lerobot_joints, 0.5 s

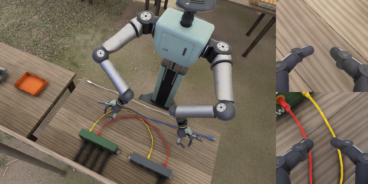R joints 80 26 -114 98 -83 -51 -68, 571 -235 947, 52 -40 -76, -52 -85 9, 26, tips 0 -23 145, 23 103 129, 0 21 146, -23 103 129. L joints 90 27 -135 111 -84 -42 -36, 485 339 945, 39 54 -74, 75 -65 -8, 25, tips 0 22 145, 23 -103 129, 0 -21 146, -23 -103 129. Torso joints 880. Base. Camera 941 143 2148, -46 -20 -86, -49 87 6
{"right_j1.pos": 80.0, "right_j2.pos": 25.6, "right_j3.pos": -113.6, "right_j4.pos": 98.4, "right_j5.pos": -83.0, "right_j6.pos": -50.6, "right_j7.pos": -68.1, "right_grip.pos": 20, "right_thumb_x.pos": 0.0, "right_thumb_y.pos": -22.6, "right_thumb_z.pos": 145.0, "right_index_x.pos": 23.0, "right_index_y.pos": 102.6, "right_index_z.pos": 128.9, "right_middle_x.pos": 0.0, "right_middle_y.pos": 20.8, "right_middle_z.pos": 146.5, "right_ring_x.pos": -23.0, "right_ring_y.pos": 102.5, "right_ring_z.pos": 129.2, "left_j1.pos": 90.1, "left_j2.pos": 26.8, "left_j3.pos": -135.4, "left_j4.pos": 111.0, "left_j5.pos": -83.9, "left_j6.pos": -42.1, "left_j7.pos": -35.7, "left_grip.pos": 20, "left_thumb_x.pos": 0.0, "left_thumb_y.pos": 22.0, "left_thumb_z.pos": 144.7, "left_index_x.pos": 23.0, "left_index_y.pos": -102.8, "left_index_z.pos": 128.7, "left_middle_x.pos": 0.0, "left_middle_y.pos": -20.5, "left_middle_z.pos": 146.4, "left_ring_x.pos": -23.0, "left_ring_y.pos": -102.6, "left_ring_z.pos": 129.2, "t1.pos": 879.8, "forward.pos": 0.0, "left.pos": 0.0, "turn_left.pos": 0.0}

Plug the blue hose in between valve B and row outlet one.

{"right_j1.pos": 90.3, "right_j2.pos": 10.7, "right_j3.pos": -133.5, "right_j4.pos": 103.0, "right_j5.pos": -84.3, "right_j6.pos": -30.0, "right_j7.pos": -29.9, "right_grip.pos": 20, "right_thumb_x.pos": 0.0, "right_thumb_y.pos": -22.9, "right_thumb_z.pos": 145.0, "right_index_x.pos": 23.0, "right_index_y.pos": 102.2, "right_index_z.pos": 129.5, "right_middle_x.pos": 0.0, "right_middle_y.pos": 20.7, "right_middle_z.pos": 146.5, "right_ring_x.pos": -23.0, "right_ring_y.pos": 102.4, "right_ring_z.pos": 129.2, "left_j1.pos": 92.9, "left_j2.pos": 24.7, "left_j3.pos": -145.3, "left_j4.pos": 115.9, "left_j5.pos": -82.7, "left_j6.pos": -30.2, "left_j7.pos": -10.3, "left_grip.pos": 20, "left_thumb_x.pos": 0.0, "left_thumb_y.pos": 22.4, "left_thumb_z.pos": 144.4, "left_index_x.pos": 23.0, "left_index_y.pos": -102.2, "left_index_z.pos": 128.6, "left_middle_x.pos": 0.0, "left_middle_y.pos": -20.4, "left_middle_z.pos": 146.4, "left_ring_x.pos": -23.0, "left_ring_y.pos": -102.6, "left_ring_z.pos": 129.6, "t1.pos": 879.4, "forward.pos": -0.3, "left.pos": 0.1, "turn_left.pos": 0.0}
